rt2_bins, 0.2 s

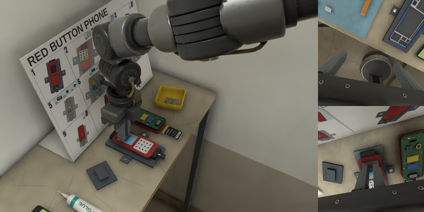R 596 -292 39, -1 2 -100, -25 -97 -2, 11. L 570 225 117, 0 0 -100, 0 -100 0, 110. Base. Camera 386 209 654, 17 -71 -69, -96 -26 4

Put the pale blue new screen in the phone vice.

0 127 129 127 125 126 128 241 128 128 128 128 128 128 0 128 128 128
